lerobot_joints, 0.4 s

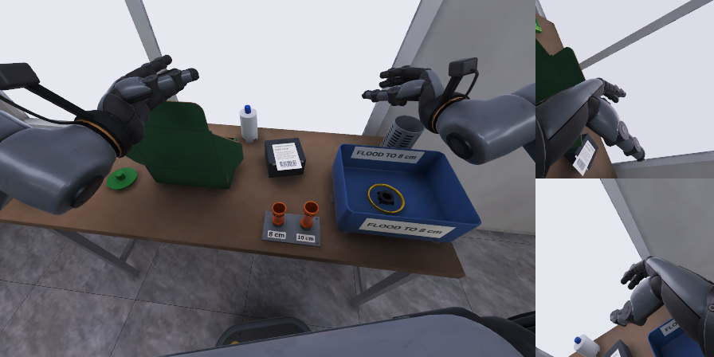R joints -17 66 33 132 -133 47 -75, 532 -303 333, 74 57 -36, 63 -77 8, 55, tips 17 10 124, 27 82 125, 6 82 125, -13 40 67. L joints 14 57 6 144 -142 52 -37, 493 90 406, 52 -85 14, -84 -47 26, 96, tips 17 13 122, 29 -106 123, 6 -107 125, -18 -107 121. Torso joints 581. Base. Camera 125 -10 570, 62 -8 -78, -13 -99 0
{"right_j1.pos": -16.8, "right_j2.pos": 66.0, "right_j3.pos": 33.4, "right_j4.pos": 132.1, "right_j5.pos": -132.5, "right_j6.pos": 47.4, "right_j7.pos": -74.6, "right_grip.pos": 58, "right_thumb_x.pos": 17.1, "right_thumb_y.pos": 9.7, "right_thumb_z.pos": 123.9, "right_index_x.pos": 26.7, "right_index_y.pos": 81.7, "right_index_z.pos": 124.7, "right_middle_x.pos": 5.6, "right_middle_y.pos": 81.6, "right_middle_z.pos": 124.7, "right_ring_x.pos": -13.1, "right_ring_y.pos": 40.4, "right_ring_z.pos": 66.7, "left_j1.pos": 14.0, "left_j2.pos": 56.8, "left_j3.pos": 5.7, "left_j4.pos": 143.8, "left_j5.pos": -142.2, "left_j6.pos": 51.8, "left_j7.pos": -37.1, "left_grip.pos": 100, "left_thumb_x.pos": 16.8, "left_thumb_y.pos": 12.6, "left_thumb_z.pos": 122.0, "left_index_x.pos": 29.1, "left_index_y.pos": -106.0, "left_index_z.pos": 123.5, "left_middle_x.pos": 5.6, "left_middle_y.pos": -106.9, "left_middle_z.pos": 124.6, "left_ring_x.pos": -18.0, "left_ring_y.pos": -107.0, "left_ring_z.pos": 121.0, "t1.pos": 581.2, "forward.pos": 0.0, "left.pos": 0.0, "turn_left.pos": 0.0}

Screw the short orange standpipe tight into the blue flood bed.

{"right_j1.pos": 8.5, "right_j2.pos": 82.4, "right_j3.pos": 3.9, "right_j4.pos": 131.1, "right_j5.pos": -138.2, "right_j6.pos": 56.4, "right_j7.pos": -78.1, "right_grip.pos": 51, "right_thumb_x.pos": 16.2, "right_thumb_y.pos": 11.3, "right_thumb_z.pos": 123.9, "right_index_x.pos": 26.7, "right_index_y.pos": 80.0, "right_index_z.pos": 124.8, "right_middle_x.pos": 5.6, "right_middle_y.pos": 79.8, "right_middle_z.pos": 124.7, "right_ring_x.pos": -13.1, "right_ring_y.pos": 39.5, "right_ring_z.pos": 66.7, "left_j1.pos": 14.0, "left_j2.pos": 56.8, "left_j3.pos": 5.7, "left_j4.pos": 143.8, "left_j5.pos": -142.2, "left_j6.pos": 51.8, "left_j7.pos": -37.1, "left_grip.pos": 100, "left_thumb_x.pos": 16.8, "left_thumb_y.pos": 12.6, "left_thumb_z.pos": 122.0, "left_index_x.pos": 29.1, "left_index_y.pos": -105.9, "left_index_z.pos": 123.5, "left_middle_x.pos": 5.6, "left_middle_y.pos": -106.9, "left_middle_z.pos": 124.6, "left_ring_x.pos": -18.0, "left_ring_y.pos": -107.0, "left_ring_z.pos": 121.0, "t1.pos": 580.9, "forward.pos": 0.1, "left.pos": 0.0, "turn_left.pos": 0.0}
